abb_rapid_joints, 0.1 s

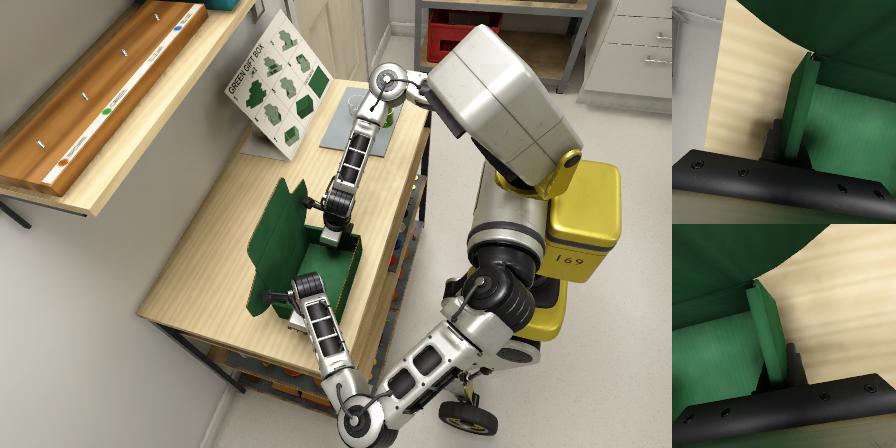R joints 98 4 -125 89 83 -54 89, 458 5 869, 24 0 -97, 0 -100 0, 10. L joints 53 53 -69 108 56 -80 53, 453 235 871, 24 1 -97, 1 -100 0, 9. Torso joints 449. Base. Camera 120 565 1892, 28 -50 -82, -94 -31 -13
T_ROB_R: MoveAbsJ [97.5,4.3,-125.3,89.1,83.0,-54.2,89.1], vmax, fine, tool0;
T_ROB_R: g_MoveTo 9.8;
T_ROB_L: MoveAbsJ [53.4,52.5,-69.0,107.6,55.9,-79.9,53.2], vmax, fine, tool0;
T_ROB_L: g_MoveTo 9.0;
Set_torso [448.9];
Set_base [0.0,0.0,0.0];

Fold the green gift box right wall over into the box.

T_ROB_R: MoveAbsJ [96.1,3.8,-126.1,88.1,81.8,-53.3,89.8], vmax, fine, tool0;
T_ROB_R: g_MoveTo 8.1;
T_ROB_L: MoveAbsJ [53.3,52.6,-69.0,107.7,55.8,-79.4,52.8], vmax, fine, tool0;
T_ROB_L: g_MoveTo 0.0;
